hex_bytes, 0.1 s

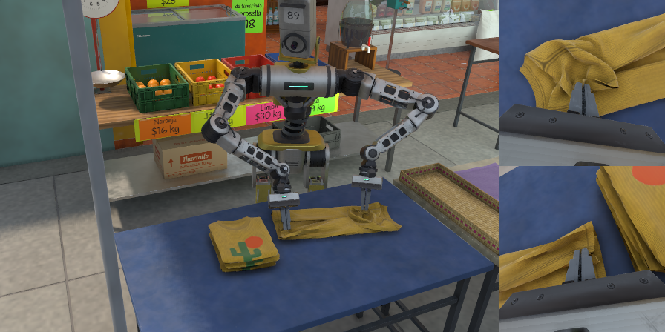R 157 1062 1475, 12 74 -66, -99 3 -15, 2. L 463 1046 1587, -7 88 -46, -94 9 32, 3. Base. Camera 1091, 1 48 88, 100 -2 0

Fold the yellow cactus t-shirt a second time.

7E88018027EF7DD7F1F7F7C88128017F67D67F0FB0800800800
